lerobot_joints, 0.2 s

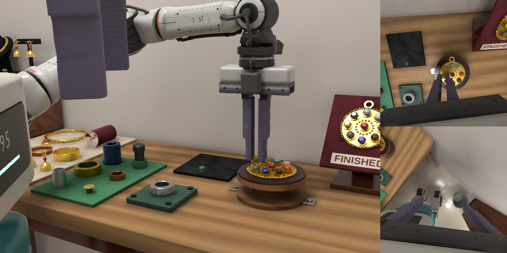R joints 161 37 -112 88 -35 115 -127, 309 -208 303, 0 0 -100, 0 -100 0, 128. L joints 124 39 -113 81 -65 94 -81, 514 254 80, 0 0 -100, 88 -47 0, 12. Torso joints 212. Base. Camera 357 -511 331, 4 97 -24, 100 -5 -3
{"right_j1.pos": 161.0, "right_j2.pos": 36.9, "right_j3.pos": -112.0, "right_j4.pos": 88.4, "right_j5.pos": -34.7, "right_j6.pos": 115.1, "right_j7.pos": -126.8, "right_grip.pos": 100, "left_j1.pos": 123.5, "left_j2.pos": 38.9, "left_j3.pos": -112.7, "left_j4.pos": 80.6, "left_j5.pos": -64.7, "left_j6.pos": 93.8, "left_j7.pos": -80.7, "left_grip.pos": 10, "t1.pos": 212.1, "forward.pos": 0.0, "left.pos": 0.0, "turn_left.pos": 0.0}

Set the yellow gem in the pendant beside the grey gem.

{"right_j1.pos": 161.0, "right_j2.pos": 36.9, "right_j3.pos": -112.0, "right_j4.pos": 88.4, "right_j5.pos": -34.7, "right_j6.pos": 115.1, "right_j7.pos": -126.8, "right_grip.pos": 100, "left_j1.pos": 123.3, "left_j2.pos": 39.2, "left_j3.pos": -112.8, "left_j4.pos": 80.9, "left_j5.pos": -64.9, "left_j6.pos": 93.5, "left_j7.pos": -80.7, "left_grip.pos": 0, "t1.pos": 212.1, "forward.pos": -0.1, "left.pos": -0.1, "turn_left.pos": 0.0}
